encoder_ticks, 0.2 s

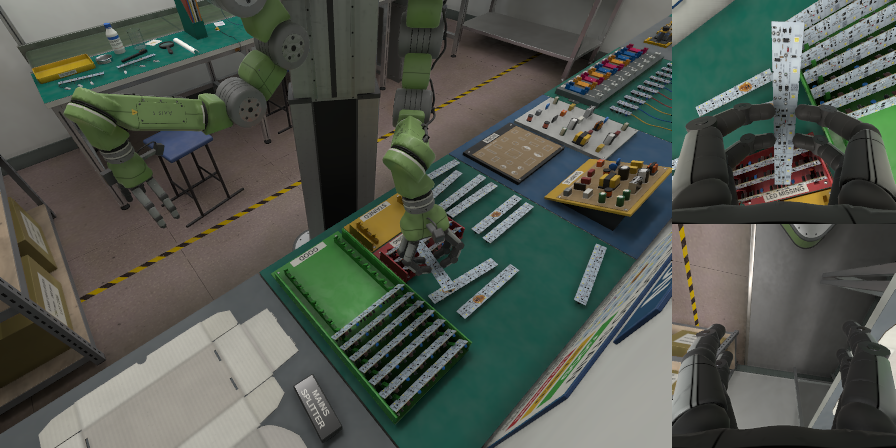R joints 55 -33 74 73 117 151 15, 277 -475 153, 0 0 -100, 67 74 0, 126, tips 18 -74 147, 18 74 147, -18 74 147, -18 -74 147. L joints -15 -24 48 86 123 114 -110, 487 176 106, 34 25 -91, 16 -96 -21, 19, tips 18 18 130, 18 -17 130, -18 -17 130, -18 18 131. Torso joints 756. Base. Camera 914 -38 736, -67 1 -74, 7 100 -4
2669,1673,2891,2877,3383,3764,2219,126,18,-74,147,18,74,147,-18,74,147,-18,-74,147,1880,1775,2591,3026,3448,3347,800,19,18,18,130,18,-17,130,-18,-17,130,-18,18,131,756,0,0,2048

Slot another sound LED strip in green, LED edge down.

2670,1673,2890,2877,3384,3765,2218,126,18,-74,147,18,74,147,-18,74,147,-18,-74,147,1763,1819,2582,2958,3385,3297,719,4,18,15,128,18,-10,127,-18,-9,127,-18,9,127,756,0,0,2048
